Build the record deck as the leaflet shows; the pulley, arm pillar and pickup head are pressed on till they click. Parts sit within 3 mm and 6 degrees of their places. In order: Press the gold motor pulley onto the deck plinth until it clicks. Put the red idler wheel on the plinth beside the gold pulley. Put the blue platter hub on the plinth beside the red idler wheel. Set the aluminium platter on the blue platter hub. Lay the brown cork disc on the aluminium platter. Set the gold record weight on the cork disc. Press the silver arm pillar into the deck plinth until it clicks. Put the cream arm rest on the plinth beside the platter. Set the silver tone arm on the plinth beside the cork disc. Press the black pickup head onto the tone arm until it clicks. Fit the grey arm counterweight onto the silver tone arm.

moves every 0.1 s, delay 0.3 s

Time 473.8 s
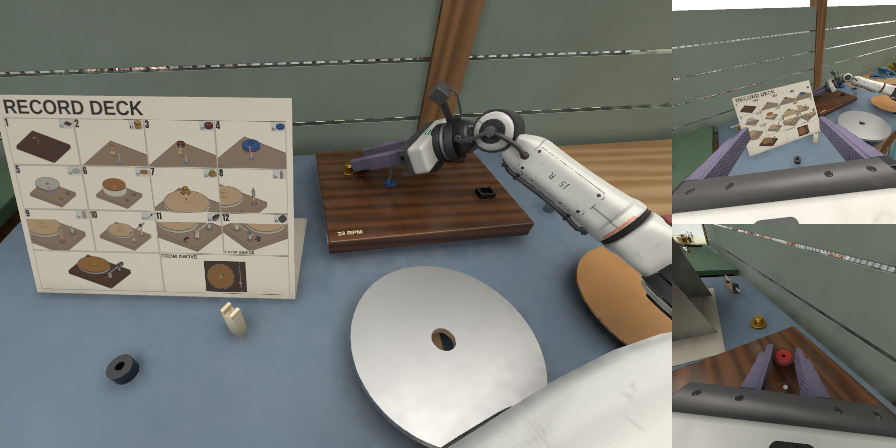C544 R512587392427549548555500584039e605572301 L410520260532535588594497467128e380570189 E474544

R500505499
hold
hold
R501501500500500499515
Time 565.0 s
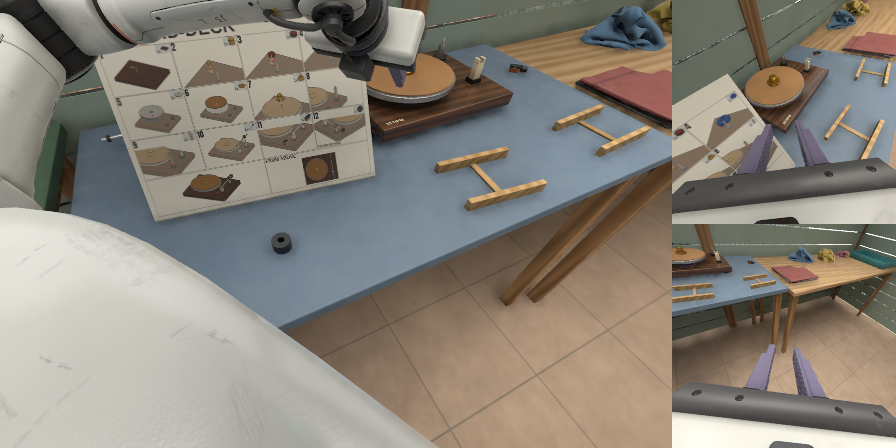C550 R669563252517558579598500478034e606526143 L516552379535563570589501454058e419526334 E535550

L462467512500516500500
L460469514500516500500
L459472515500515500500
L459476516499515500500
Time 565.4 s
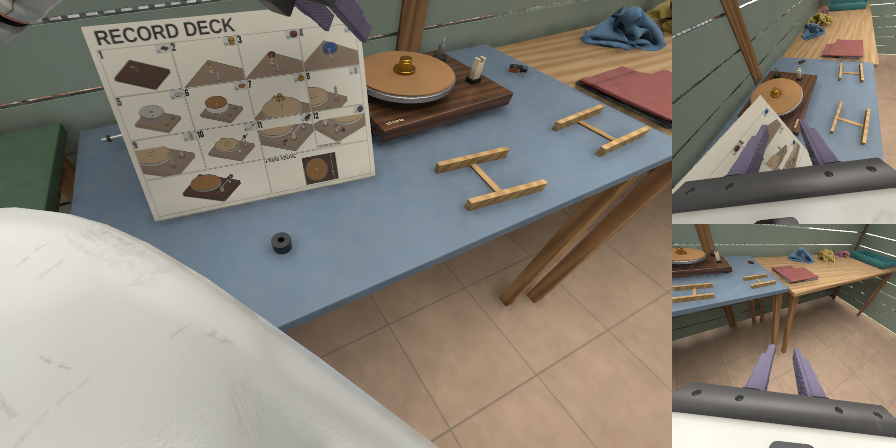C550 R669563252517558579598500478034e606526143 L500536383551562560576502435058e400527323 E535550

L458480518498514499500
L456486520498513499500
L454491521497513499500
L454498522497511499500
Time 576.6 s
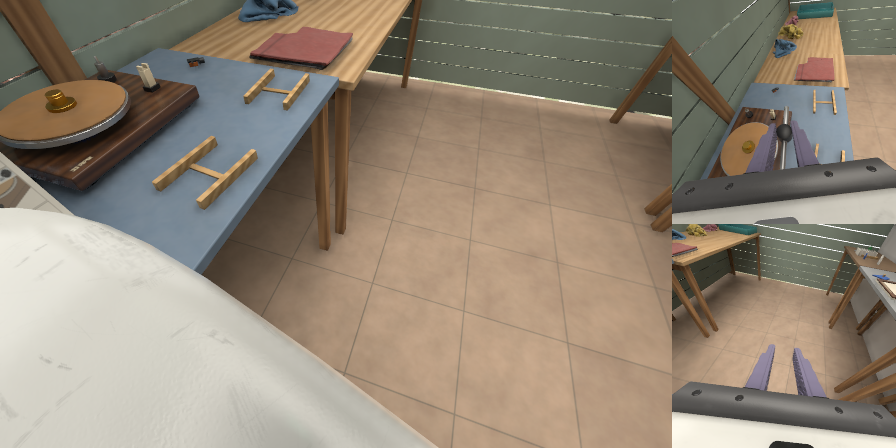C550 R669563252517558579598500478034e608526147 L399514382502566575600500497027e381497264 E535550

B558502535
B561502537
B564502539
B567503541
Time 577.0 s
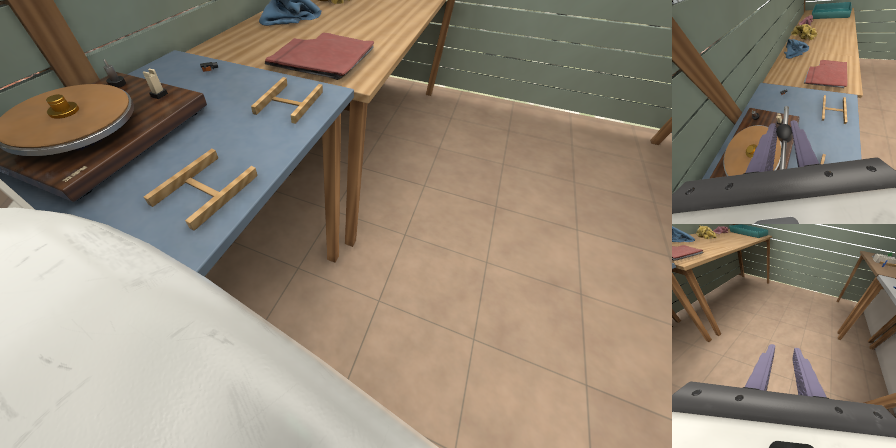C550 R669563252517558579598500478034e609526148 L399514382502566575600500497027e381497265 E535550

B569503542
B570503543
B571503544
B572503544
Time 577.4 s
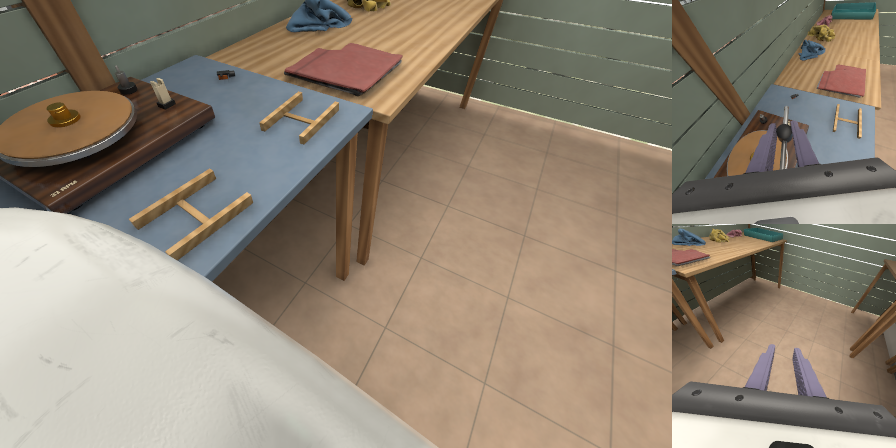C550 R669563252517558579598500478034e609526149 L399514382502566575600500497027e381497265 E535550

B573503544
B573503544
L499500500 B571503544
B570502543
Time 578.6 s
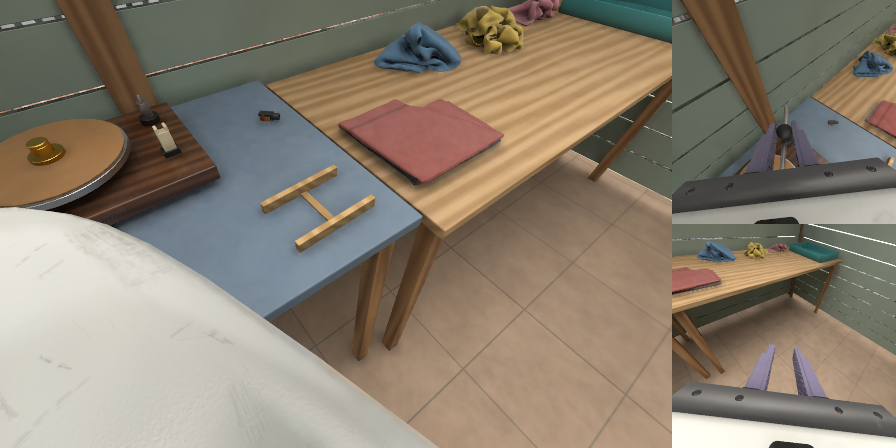C550 R669563252517558579598500478034e609526148 L399514382502566575600500497027e381497264 E535550

B540501525
B535501522
R500500499 B530501518
R500499498 L501500500 B525500515
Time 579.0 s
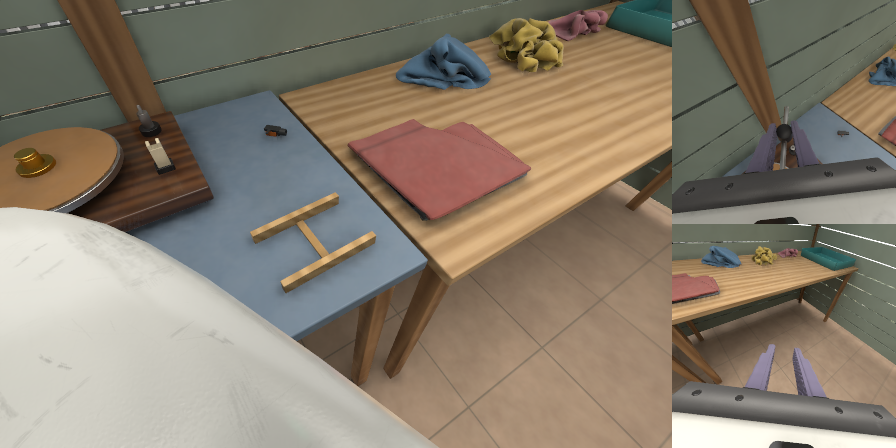C550 R669563252517559579598500478034e608526146 L399514382502566575600500497027e380497264 E535550

R500499498 B519500512
B513500508
B508500504
hold
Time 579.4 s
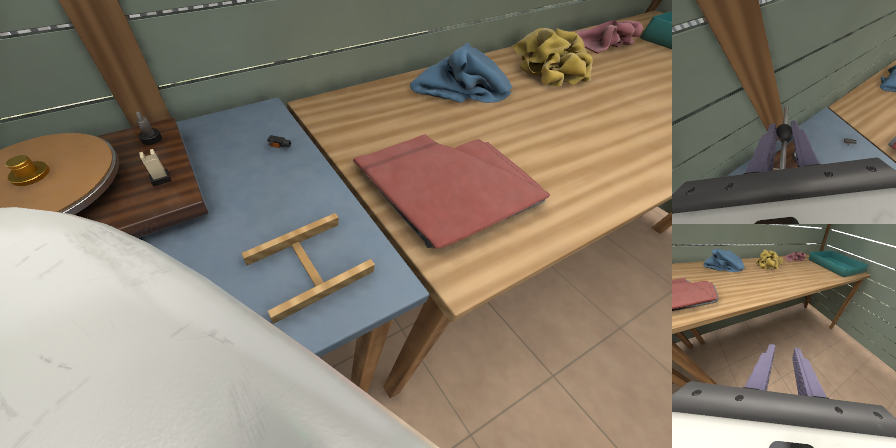C550 R669563252517558579598500478034e606526144 L399514382502566575600500497027e380496264 E535550

hold
hold
hold
hold
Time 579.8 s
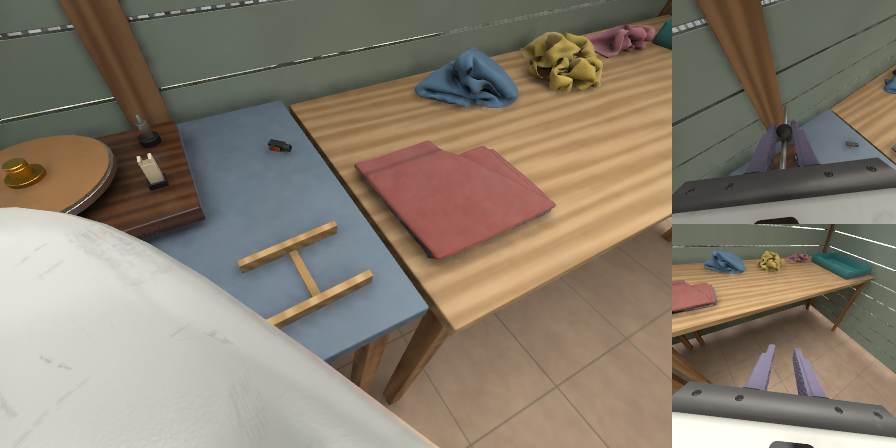C550 R669563252517558579598500478034e606526143 L399514382502566575600500497027e379496263 E535550

L501508501500497500500e498504502
L502518502500494500500e496507503
L503532504500489500500e498503503
L503542504500485500500e499503507
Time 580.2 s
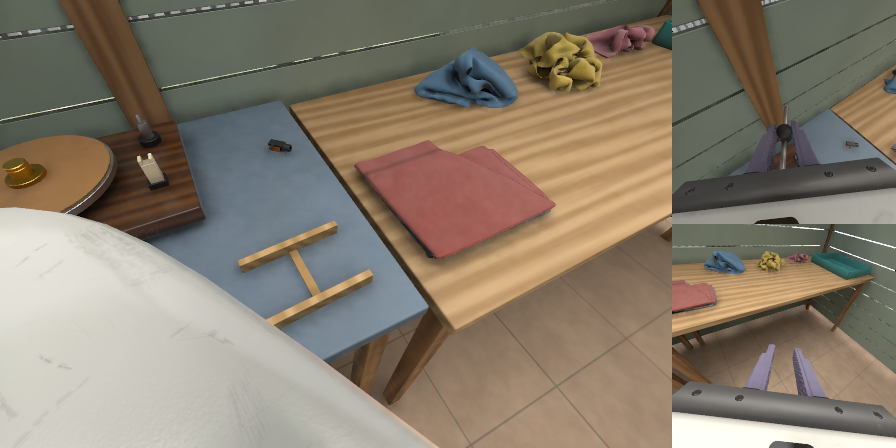C550 R669563252517558579598500478034e606526143 L399514382501566575600500498027e379497264 E535550

L505547504500483500500e501500512
L505549505500483499500
L505550504499482499500
L505550504499482500500
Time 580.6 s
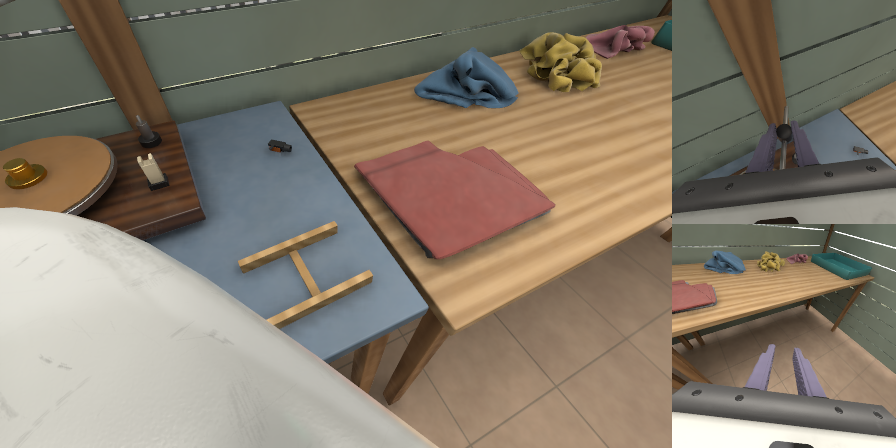C550 R669563252517558579598500478034e606526143 L401530384487566574599501516027e379498267 E535550

L505549504500482500500
L504547503501483499500
L503541502500486499500
L503533502500490500500
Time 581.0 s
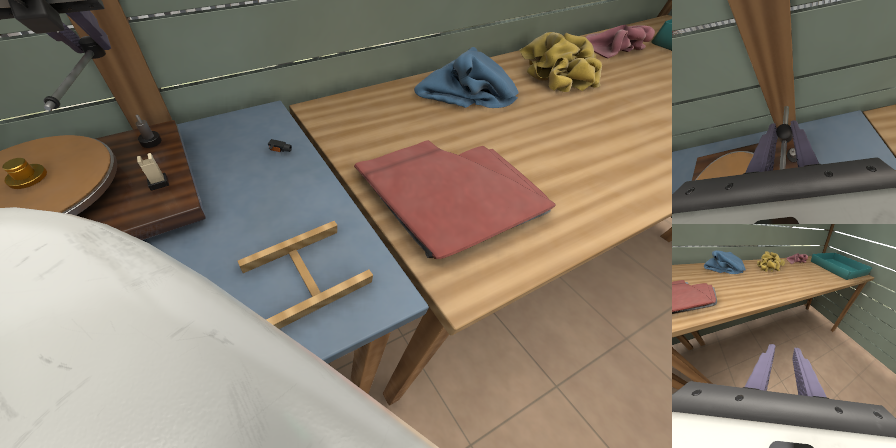C550 R669563252517558579598500478034e606526143 L403552386468566568591501542027e382498282 E535550

L502523501500494500500
L501515500
L500507499
hold
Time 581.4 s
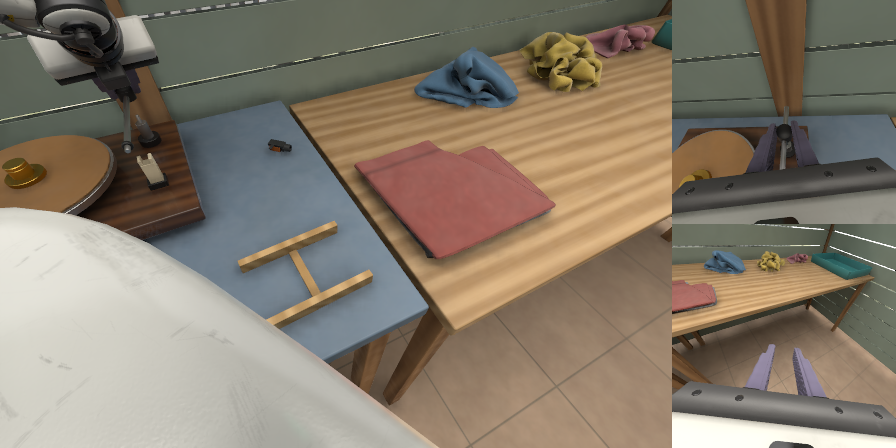C550 R669563252517558579598500478034e606526143 L404569387456566561581500558027e383505294 E535550

hold
hold
hold
hold
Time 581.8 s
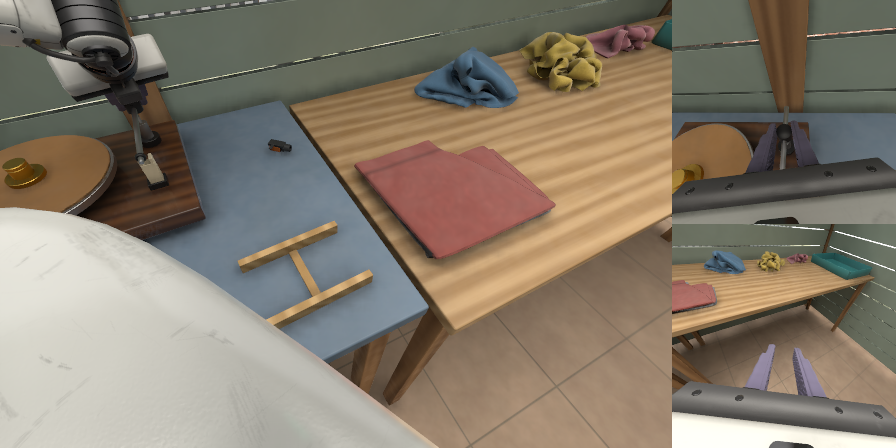C550 R669563252517558579598500478034e606526143 L404571386456566561581500559027e383505295 E535550

L499502500
L498505500
L498507500501499500500
L499507500
L500507500500500500500
L500508500
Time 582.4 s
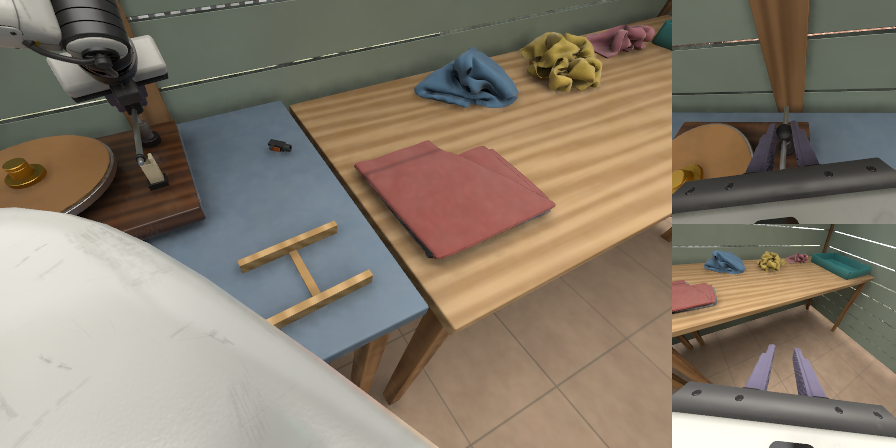C550 R669563252517558579598500478034e606526143 L404572387456566561581500559027e383505295 E535550

L500510500
L500509500
hold
hold
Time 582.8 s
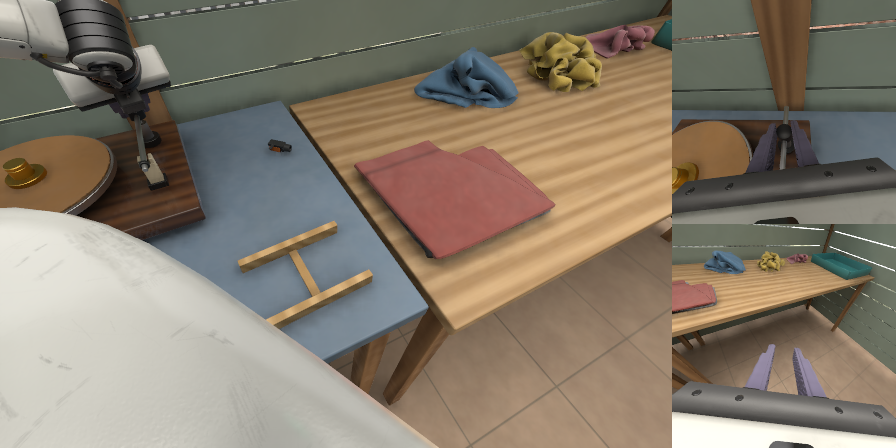C550 R669563252517558579598500478034e606526143 L404576387456566561581500559027e383507296 E535550

hold
L500501500500500500515
hold
hold
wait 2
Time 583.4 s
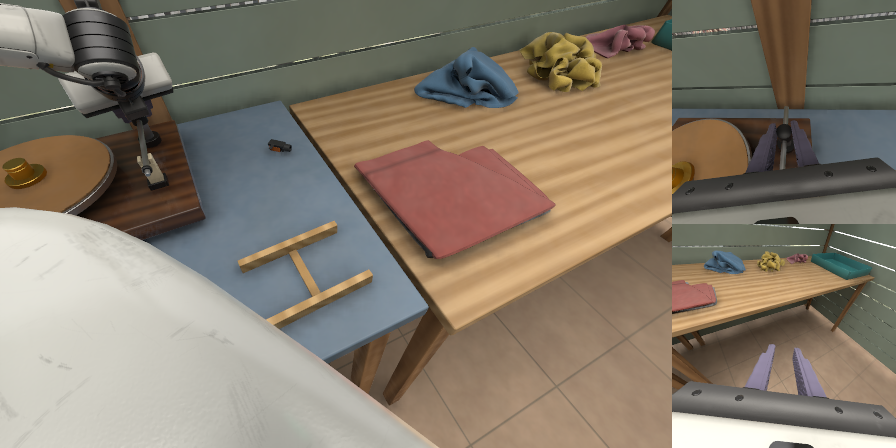C550 R669563252517558579598500478034e606526143 L404578387455565561581500559027e383507296 E535550

hold
hold
L500500500
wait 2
L501491499
L503482499500501500500
L508476500499506500500
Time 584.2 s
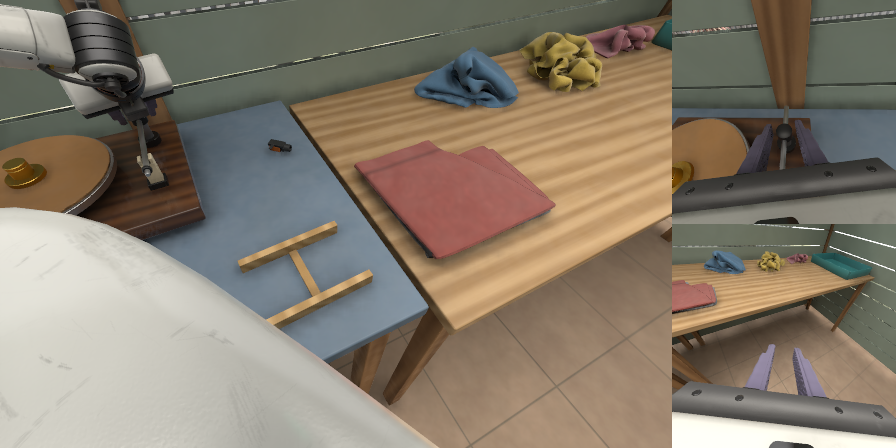C550 R669563252517558579598500478034e606526143 L404578386456566561581500559042e383507296 E535550

L513475501499512501500
L516480502499516501500
L517487504499517501506
L518492505498518501500
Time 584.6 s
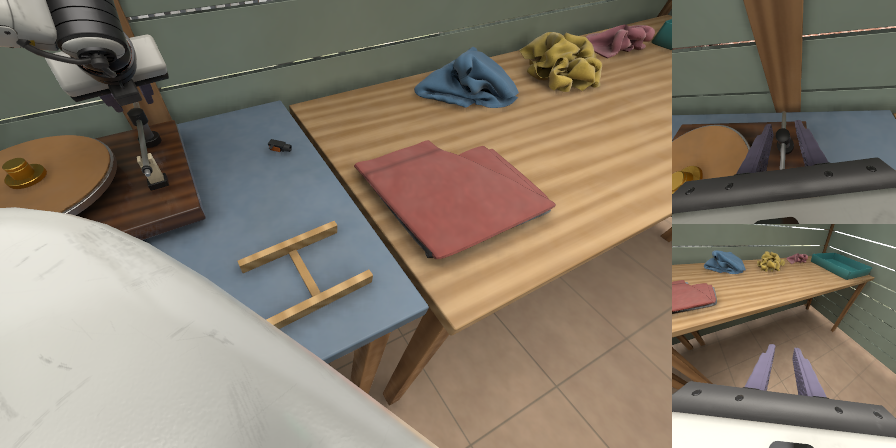C550 R669563252517558579598500478034e606526143 L407568386461566564586501551042e383503292 E535550

L518494504498518501500
L518495504499518501500
L518497504499518501500
L518498504498518501500
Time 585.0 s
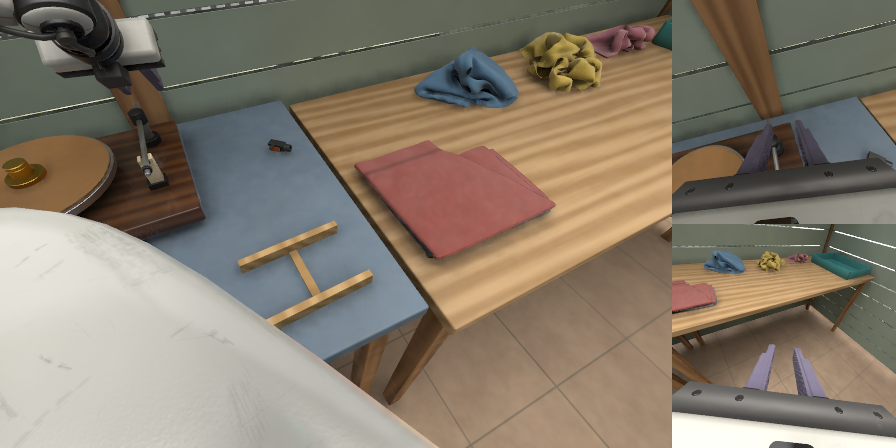C550 R669563252517558579598500478034e606526143 L415564388478567571596503527045e382500286 E535550

L518498503498518501500
L518497503499519500500
L517498503499519500500
L517499503499518501500
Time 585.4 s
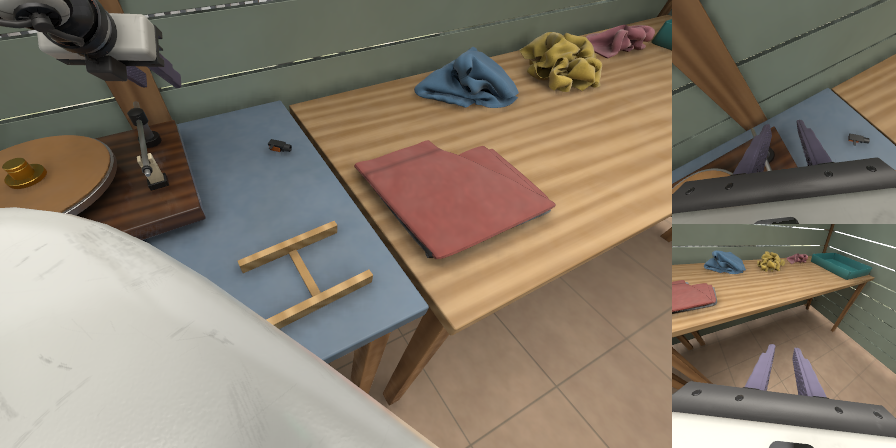C550 R669563252517558579598500478034e606526143 L423563390497569573600505499048e381499282 E535550

L518499503499518502500
L517499503499518501500
L517499502498518501500
L517500502498518501500
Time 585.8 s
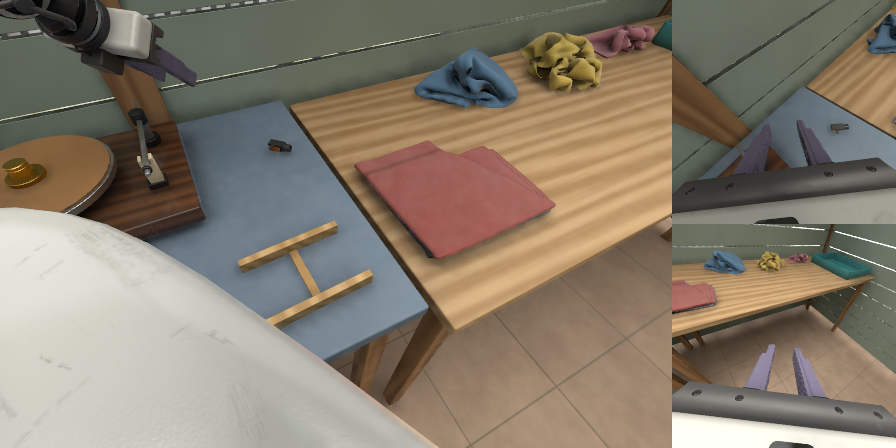C550 R669563252517558579598500478034e606526143 L431562391516570569596506472048e381500282 E535550

L518501502499518501500
L517501501499518502500
L517501501499519502500
L517501501499519501500
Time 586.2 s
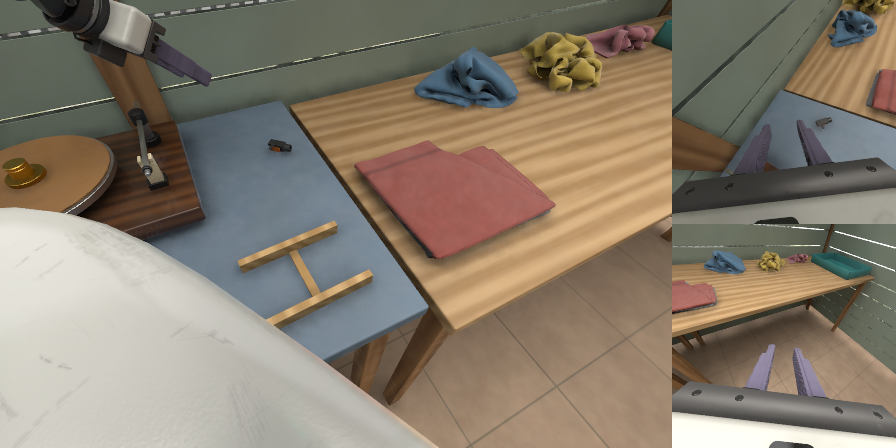C550 R669563252517558579598500478034e606526143 L438562392533572561585506447048e379507286 E535550

L516502501499518501500
L516502501499518501500
L516502501499518501500
L516503501499518502500
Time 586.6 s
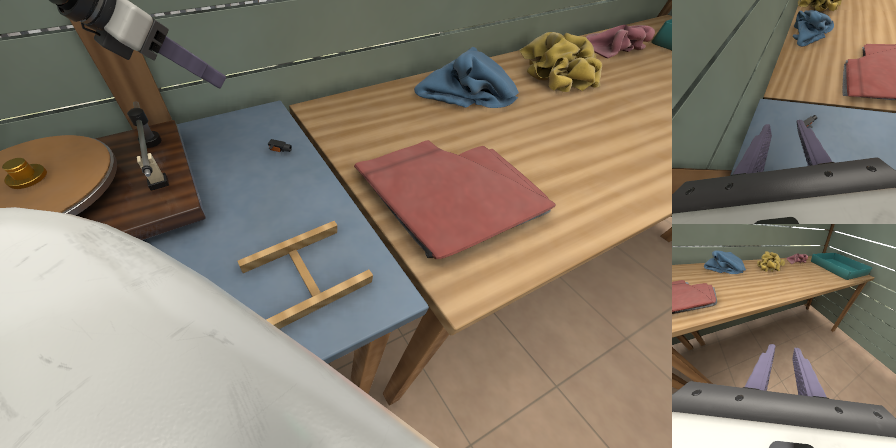C550 R669563252517558579598500478034e606526143 L446563392547574548566506425048e379516294 E535550

L516504501499518502500
L516506501499518501500
L515506500498518501500
L515507500498517501500
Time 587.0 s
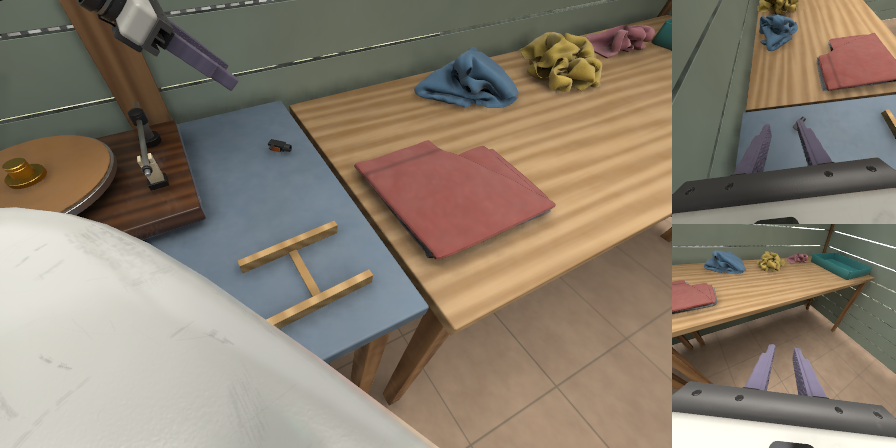C550 R669563252517558579598500478034e606526143 L452564393556575534546506411048e382523301 E535550

L515509500499517501500
L514511500499518502500
L514512501499518502500
L515515501499518501500
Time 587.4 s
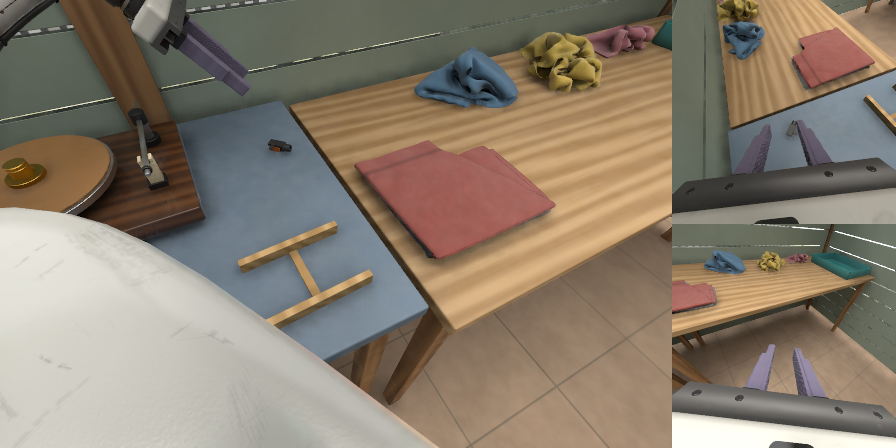C550 R669563252517558579598500478034e606526143 L459567393563577513517504401048e392538316 E535550

L515520500499517501500
L514527499499517502500
L512533499499516502500
L509535500499511501500
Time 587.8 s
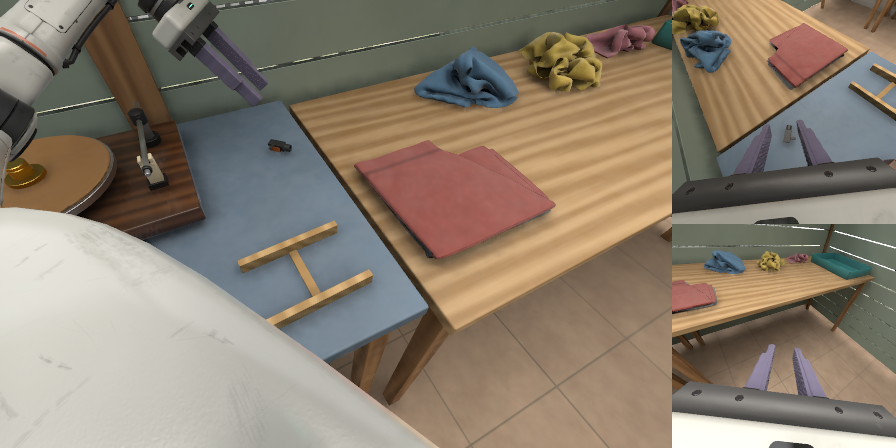C550 R669563252517558579598500478034e606526143 L466574393563578495489502401048e407544327 E535550

L506532500500506501500
L502524500500503501500
L500516500
L500508501
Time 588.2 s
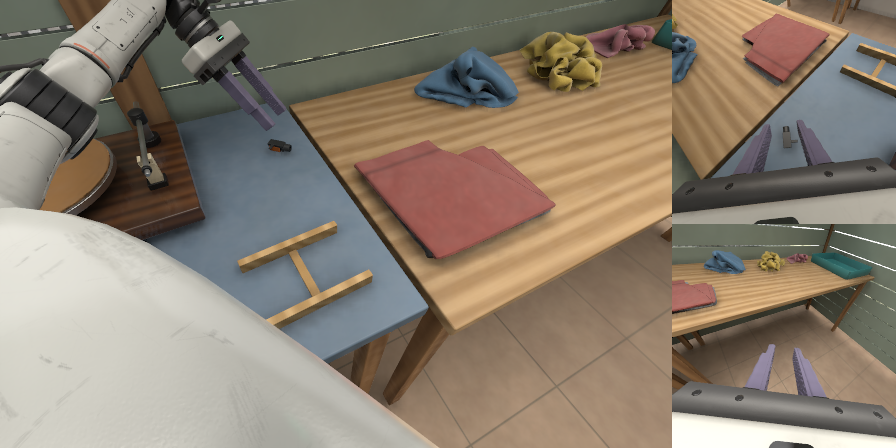C550 R669563252517558579598500478034e606526143 L470588393559579482471500404048e416548332 E535550

hold
hold
hold
L500500500
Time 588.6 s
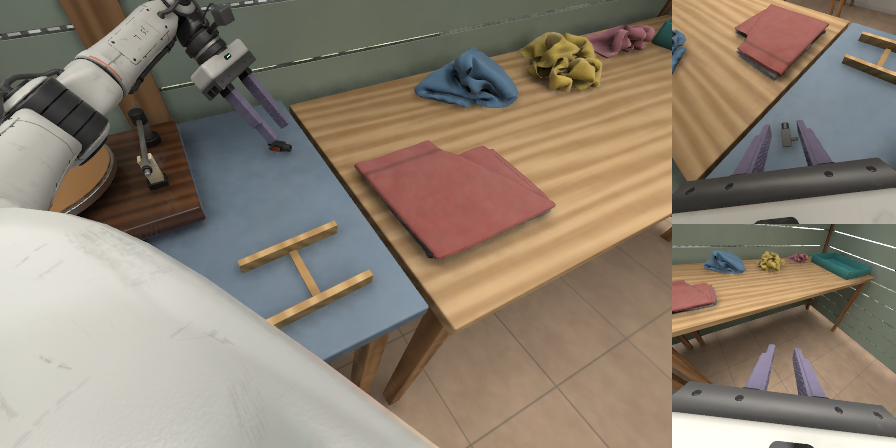C550 R669563252517558579598500478034e606526143 L470593393559579482470500405048e417549332 E535550

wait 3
L501505499500501500500
L502510498500502500500
L504515498
L504516498
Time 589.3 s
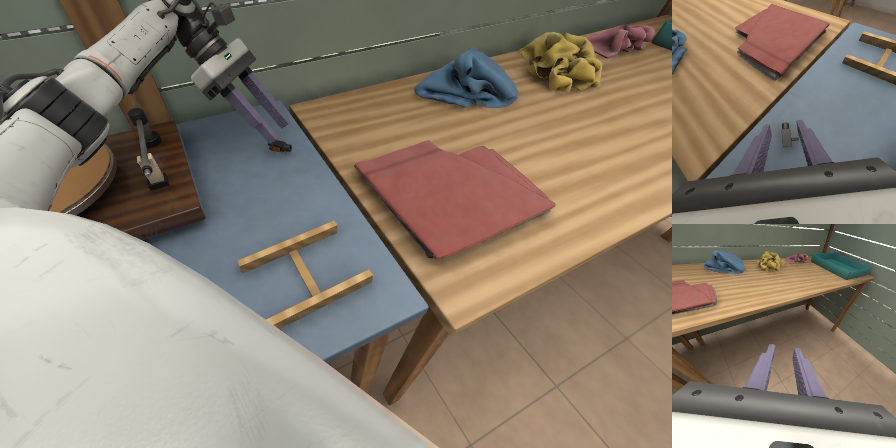C550 R669563252517558579598500478034e606526143 L470593393559579482470500405048e417550332 E535550

L503513498
L503508499
hold
hold
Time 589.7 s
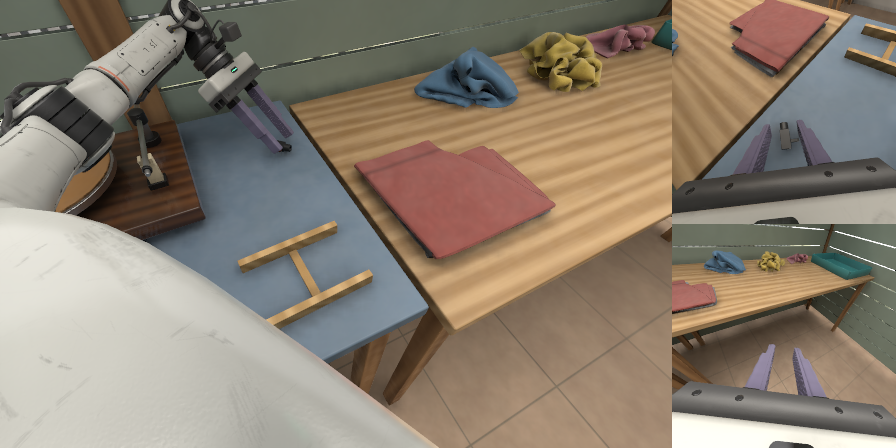C550 R669563252517558579598500478034e606526143 L472600392558579481469500405048e418552331 E535550

L500500500500500500460
L500500500500500500460
L500500500500500500460
L500500500500500500463
hold
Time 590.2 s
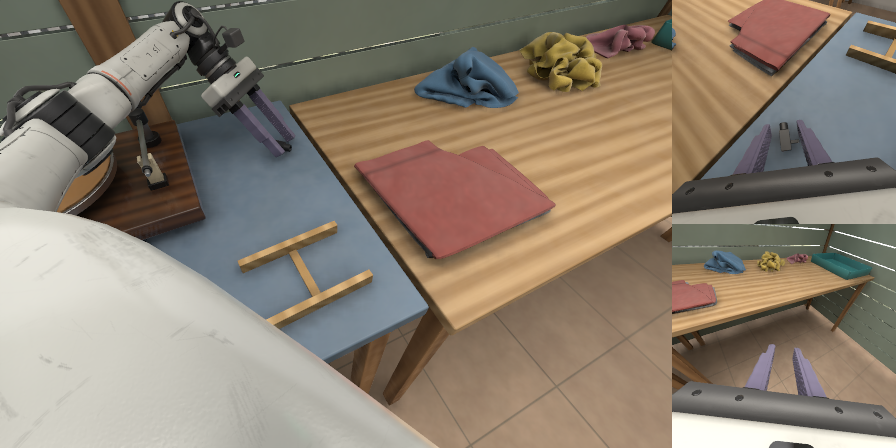C550 R669563252517558579598500478034e606526143 L472600392558579481469500405047e418553331 E535550

hold
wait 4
L502493499500499499500
L506486497500497500500
L514481491500492500500
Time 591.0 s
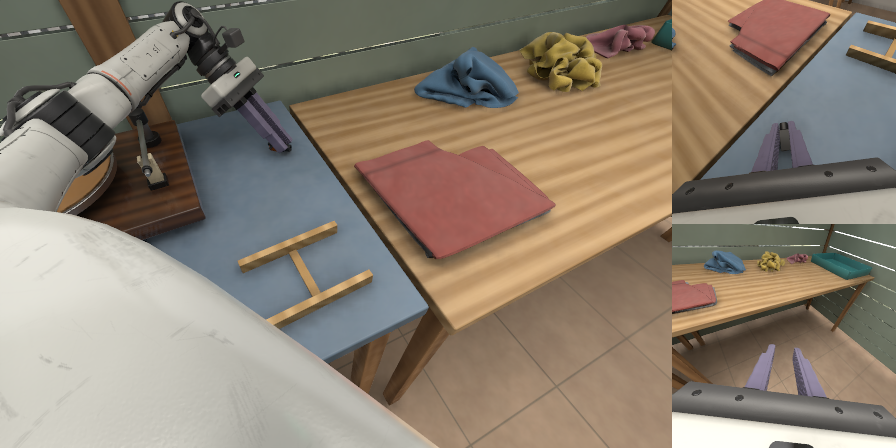C550 R669563252517558579598500478034e606526143 L472601392558579481469500405017e418553331 E535550

L523478485500487500500
L528476481500484499500
L531475479499484499500
L531475479499484499500
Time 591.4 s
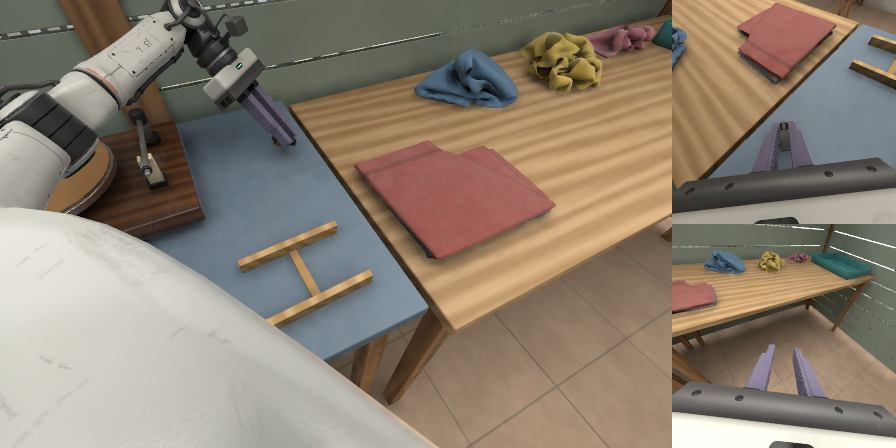C550 R669563252517558579598500478034e606526143 L479593388560579488480500402017e410552327 E535550

L531475480500483499500
L530475480500483499500
L530475480499483499500
L530476480499483499500
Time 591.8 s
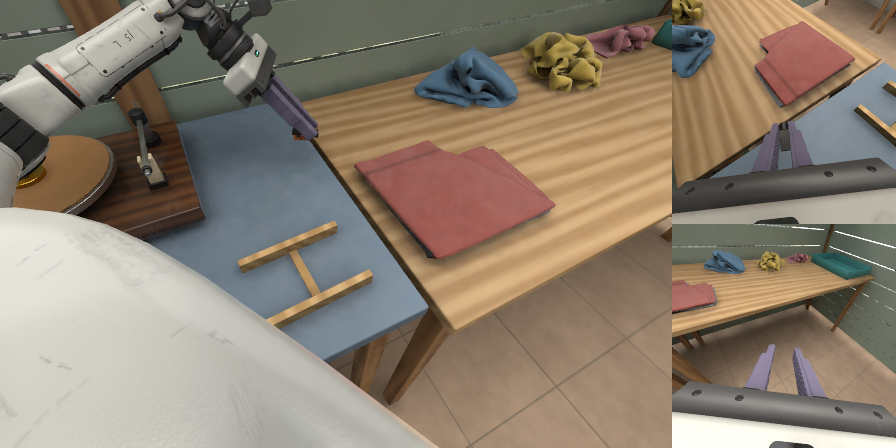C550 R669563252517558579598500478034e606526143 L492582379561579504506501400017e402548323 E535550

L530476480499483499500
L529476480499484500500
L527478482499485500500
L523481485500487499500
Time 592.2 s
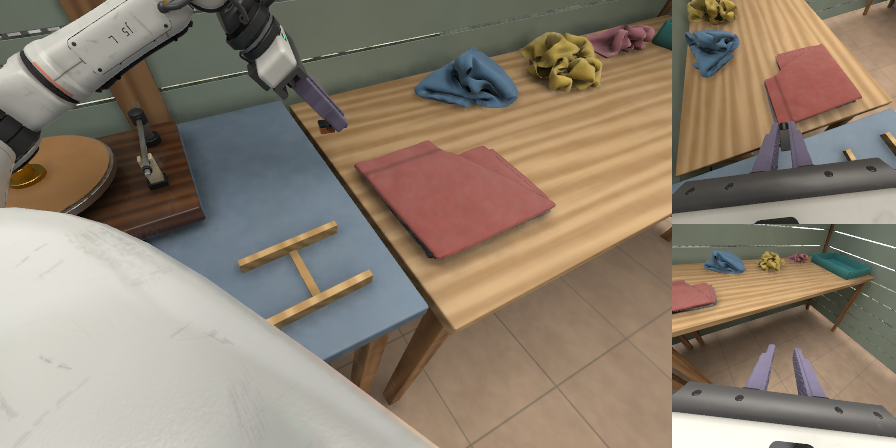C550 R669563252517558579598500478034e606526143 L505571370559579520531500405017e404547325 E535550

L518485487500489499500
L513489491500492500500
L508493495499495500500
L504497498
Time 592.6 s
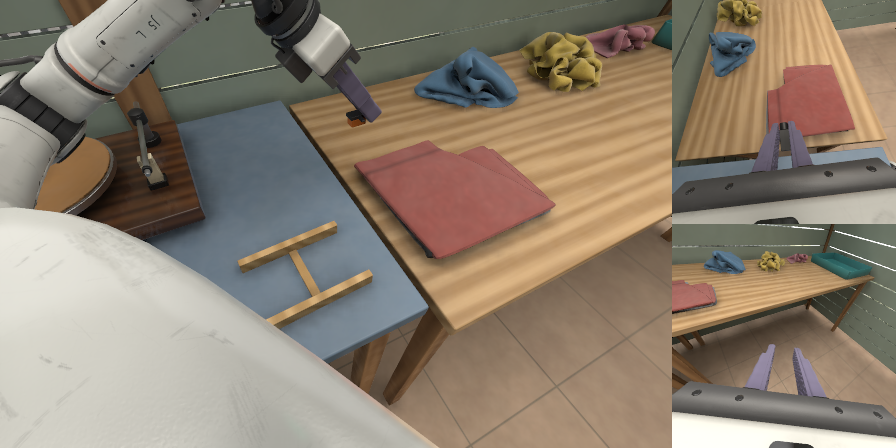C550 R669563252517558579598500478034e606526143 L515563363554578531550500413017e415547331 E535550

hold
hold
hold
B500500505
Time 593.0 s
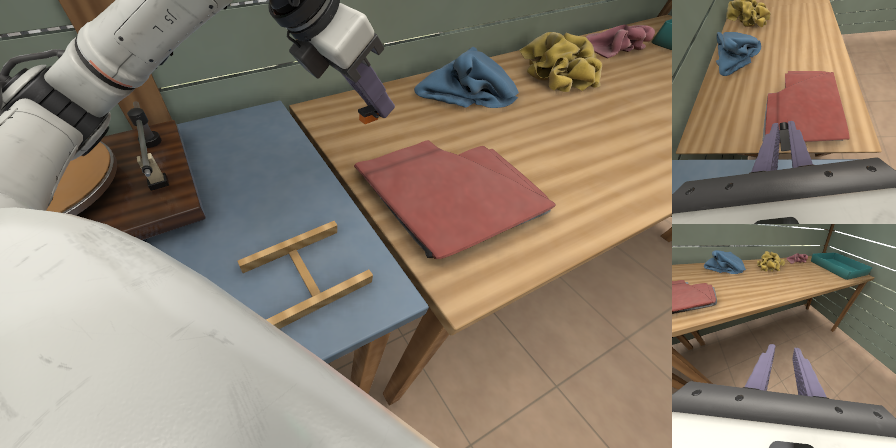C550 R669563252517558579598500478034e606526143 L518561362552579533554499416017e419547333 E535550

B500500515
B500500526
R500500501 L499500500 B500500535
R500500501 L499500500 B500500544
R499500501 L499500500 B500500553
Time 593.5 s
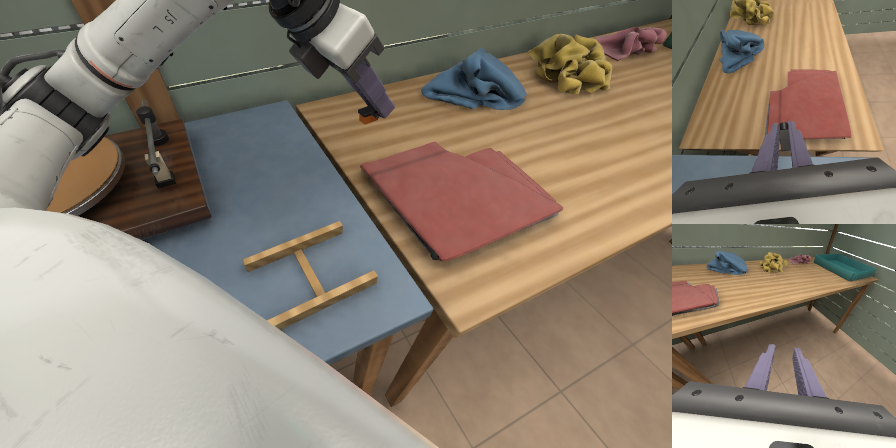C550 R669563252517558579598500478034e606526143 L518561362552579533554499416017e418547333 E535550

R499500501 B500500561
L499500500 B500500567
R500500501 B500500571
B500500575
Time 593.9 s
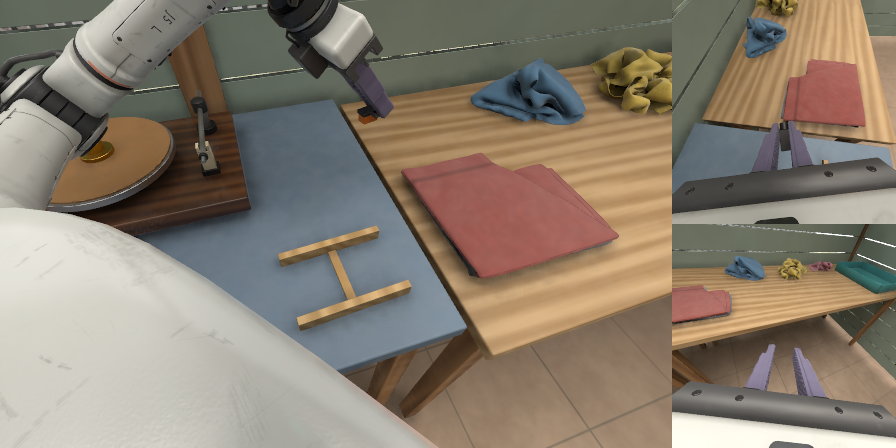C550 R669563252517558579598500479034e604526141 L517561362552579533554499416017e421547335 E535550

B500500578
L499500501501499501500 B500500579
B500500577
L500500499500500500500 B500500575
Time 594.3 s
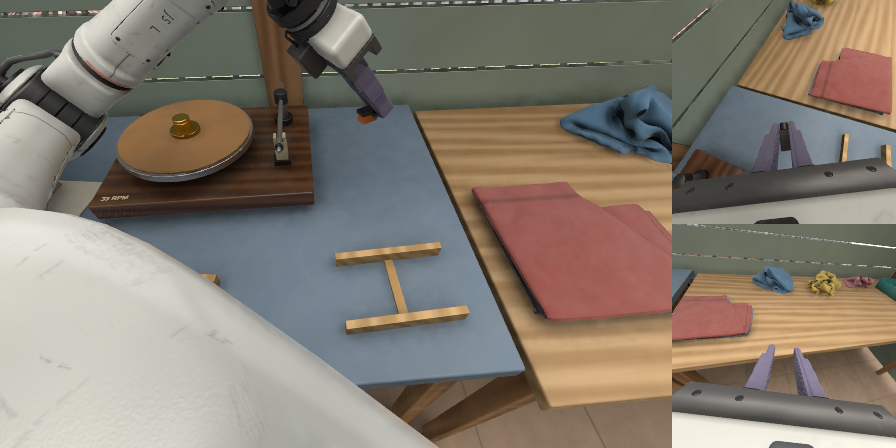C550 R669563252517558579598500479034e606526144 L517561362553579533554499416017e418547333 E535550

B500500572
L500500500 B500500568
L501500500 B500500561
R500500499 B500500554
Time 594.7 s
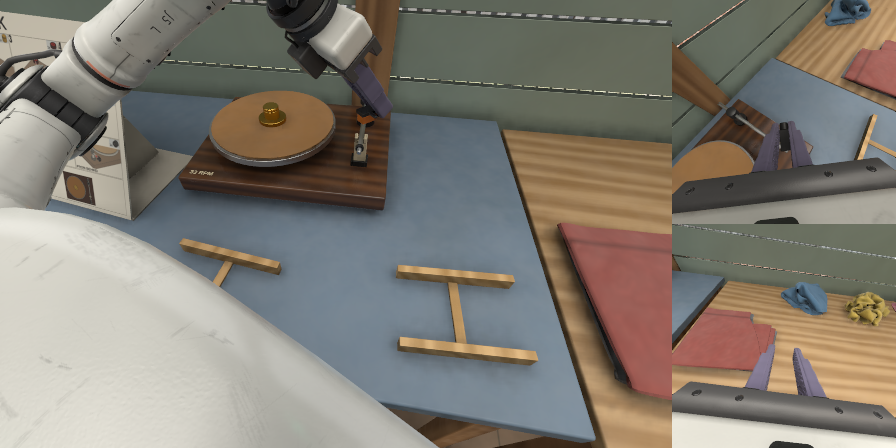C550 R669563252517558579598500478034e606526144 L517561362552579533554500416017e418547333 E535550

B500500546
B500500537
R501500499 L501500500 B500500527
B500500517
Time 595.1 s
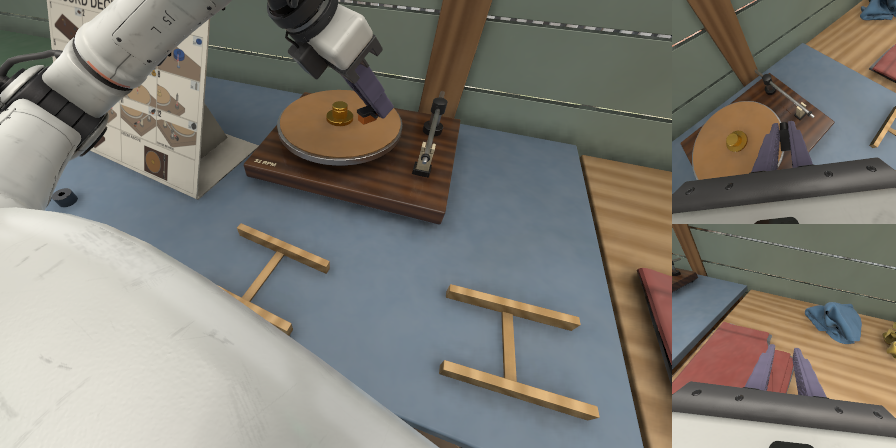C550 R669563252517558579598500478034e606526144 L517561362552579533554500416017e418547333 E535550

R500500498 L502500500
L501500500
hold
hold
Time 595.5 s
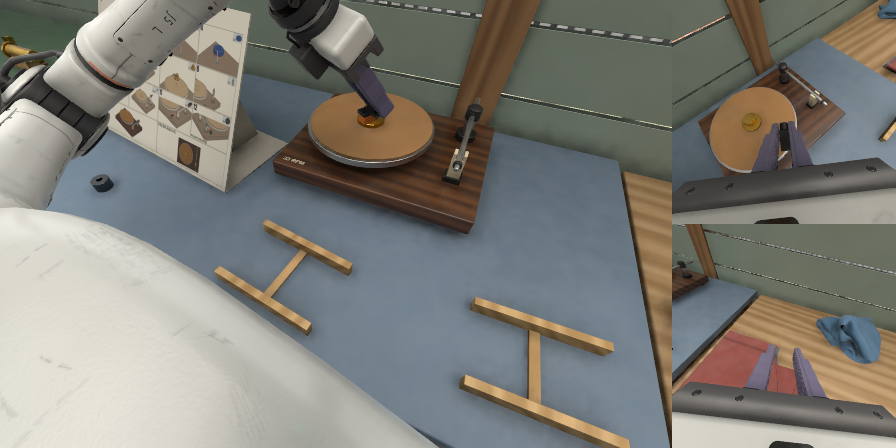C550 R669563252517558579598500478034e606526143 L518561362552579533554500416017e419547333 E535550

hold
R494501507500499500466 L505503495500497500500
R486502515500497500500 L512507490500493500500
R477504525500495500500 L520513484500489500500
R470505534500494500500 L525517478500485500500
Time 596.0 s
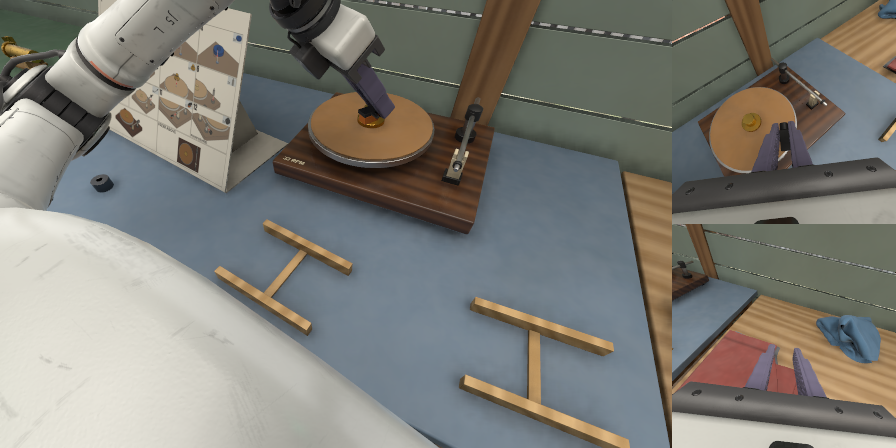C550 R669563252517558579598500478034e606526144 L518561362552579534555500416017e420547333 E535550

R465506539500493500500 L528518475500483500500
R463506540500492500500 L530518474500482500500
R463506540501492500500 L530519473499482500500e554497505
R463506540501492500500 L529519474499483500500e550484503
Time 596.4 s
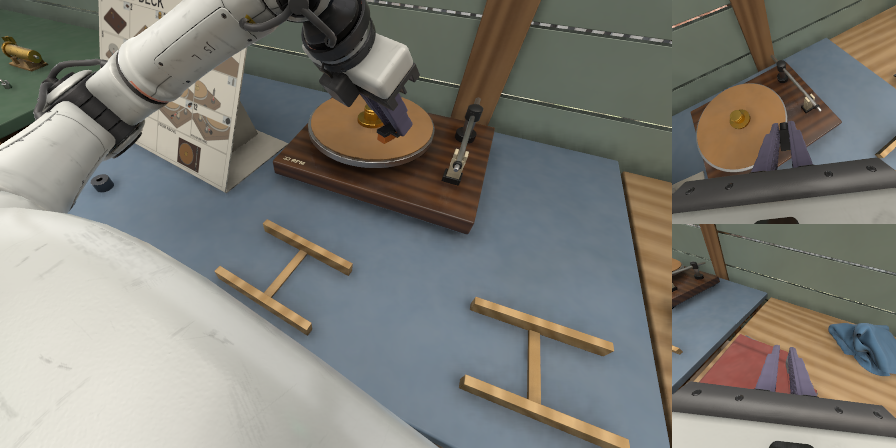C550 R658565264511559580599500486000e610529148 L527567354544579543569500428017e435551337 E535550

R463505540500492500500 L525516479500485500500e543480501
R463505540500492500500 L520513486500488500500e534483499
R462506540500492500500 L514508496499492499500e519488499
R462505540501492500500 L509504503e509490499
